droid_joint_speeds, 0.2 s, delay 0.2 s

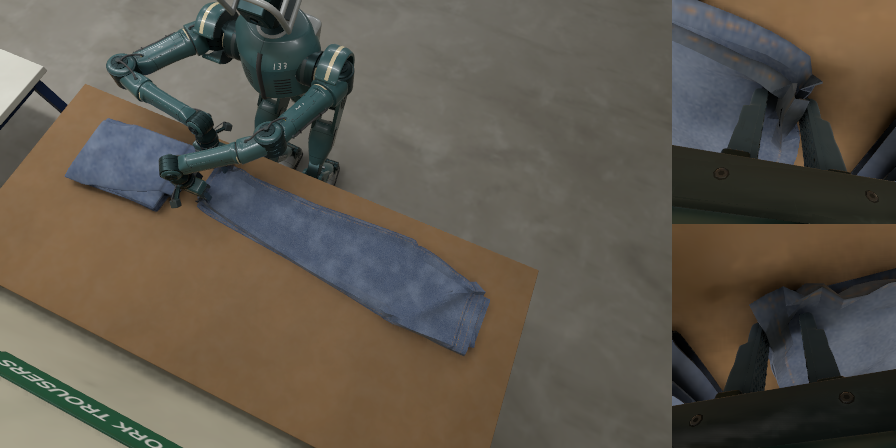R joints 95 34 -96 117 -98 78 -95, 413 -67 16, 19 11 -98, 1 99 11, 27. L joints 94 -13 -99 41 -82 93 53, 529 -66 16, -5 12 -99, -1 -99 -12, 28. Torso joints 248. Base. Camera 796 548 1181, -29 -13 -95, -41 91 0

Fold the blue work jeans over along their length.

[-0.01, -0.01, 0.01, 0.01, -0.03, -0.03, 0.04, 0.84, 0.01, 0.03, -0.02, 0.06, -0.01, 0.01, 0.03, 0.83, 0.000, 0.000, 0.000, 0.00]
